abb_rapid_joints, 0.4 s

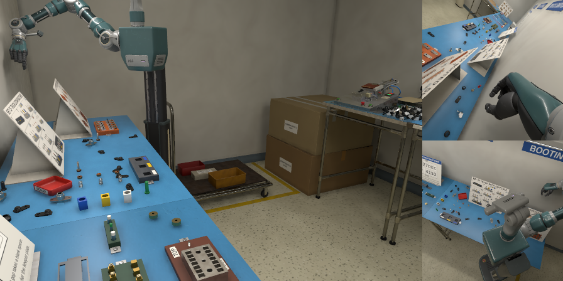R joints 14 132 -55 92 -2 61 76, 310 -540 1249, 2 -3 -100, 70 71 -1, 7, tips 15 31 125, 15 63 125, 6 44 74, -10 40 66, -22 40 59. Torso joints 880. Base. Camera 1547 970 1389, -89 -34 -30, -36 93 1
MoveAbsJ [13.7,131.7,-55.5,91.9,-1.7,60.6,75.9], vmax, fine, tool0;
g_MoveTo 7.2;
Set_thumb [14.9,30.9,124.6];
Set_index [15.4,62.6,125.5];
Set_middle [6.5,43.7,74.1];
Set_ring [-9.6,40.2,65.8];
Set_little [-21.8,39.6,59.0];
Set_torso [879.5];
Set_base [0.0,0.0,0.0];

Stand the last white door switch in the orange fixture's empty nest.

MoveAbsJ [10.0,129.0,-55.4,95.4,-4.9,52.5,74.6], vmax, fine, tool0;
g_MoveTo 7.3;
Set_thumb [15.0,31.9,124.2];
Set_index [15.3,62.3,125.4];
Set_middle [6.3,43.0,73.6];
Set_ring [-9.7,40.1,65.9];
Set_little [-21.6,39.6,59.0];
